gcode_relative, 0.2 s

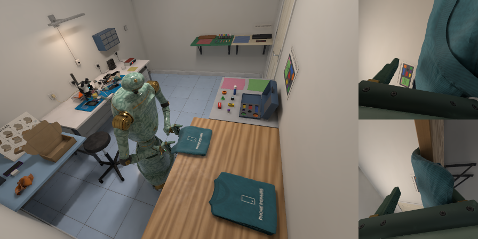R 393 -99 805, 92 17 35, 35 -1 -94, 85. L 394 87 810, 92 -18 36, 36 -1 -93, 84. Base. Camera 863 -855 1884, -35 66 -67, 93 34 -14

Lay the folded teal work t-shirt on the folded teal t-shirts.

T1 G91 G1 X-2.7 Y0.9 Z6.6 A-0.3 B4.0 C0.0 S76.5
T2 G91 G1 X-2.3 Y-0.3 Z6.8 A-0.2 B4.0 C0.1 S76.4
